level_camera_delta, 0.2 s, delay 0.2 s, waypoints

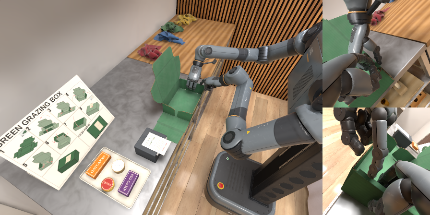R 205 713 808, -1 100 0, -46 0 -89, 5, tips 17 34 123, 24 56 124, 6 57 125, -14 58 121. L 284 676 730, -4 100 5, 75 6 -66, 0, tips 35 -77 94, 30 -117 116, 6 -41 64, -13 -37 60. Base. Camera 1555, 0 75 67, 100 1 0

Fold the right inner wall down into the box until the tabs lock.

R500506500499500498495t503511497i499492496m500497499r500500500 L495519496493499496500t500500500i499510505m500500500r500500500 B500500501
